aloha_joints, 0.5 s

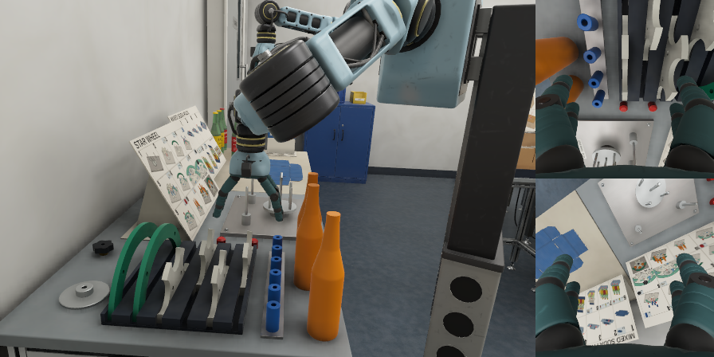R joints 94 35 -84 81 -88 98 136, 543 -172 365, 0 0 -100, 0 100 0, 112, tips 19 -66 131, 19 66 131, -19 66 131, -19 -66 131. L joints 14 66 -45 129 53 -84 -99, 322 249 131, 0 0 -100, 89 45 0, 112, tips 19 66 131, 19 -66 131, -19 -66 131, -19 66 131. Torso joints 858. Base. Camera -78 879 426, 47 -83 -29, -86 -50 4
[0.247, 1.144, -0.788, 2.251, 0.924, -1.466, -1.736, 1.00, 0.019, 0.066, 0.131, 0.019, -0.066, 0.131, -0.019, -0.066, 0.131, -0.019, 0.066, 0.131, 1.643, 0.609, -1.475, 1.406, -1.536, 1.714, 2.375, 1.00, 0.019, -0.066, 0.131, 0.019, 0.066, 0.131, -0.019, 0.066, 0.131, -0.019, -0.066, 0.131, 0.858, 0.000, 0.000, 0.000]

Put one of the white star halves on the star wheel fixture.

[0.229, 1.120, -0.812, 2.205, 0.883, -1.430, -1.751, 0.83, 0.019, 0.053, 0.131, 0.019, -0.054, 0.131, -0.019, -0.053, 0.131, -0.019, 0.054, 0.131, 1.642, 0.607, -1.471, 1.404, -1.537, 1.717, 2.374, 1.00, 0.019, -0.066, 0.131, 0.019, 0.066, 0.131, -0.019, 0.066, 0.131, -0.019, -0.066, 0.131, 0.856, 0.000, 0.000, 0.000]
